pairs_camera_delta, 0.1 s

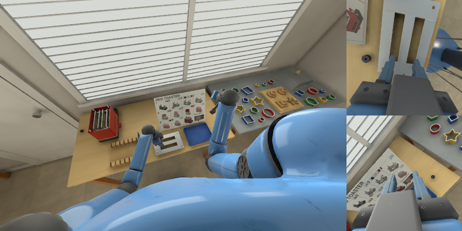R 274 -113 734, 11 -15 98, 92 40 -5, 40. L -92 198 869, 25 49 84, 28 79 -54, 44. Base. Camera 914, 0 -56 -83

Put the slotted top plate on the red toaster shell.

R: position x=+0 y=+0 z=+0 | L: position x=+1 y=+5 z=+9 | base forward=+0 left=+0 turn_left=+0.0
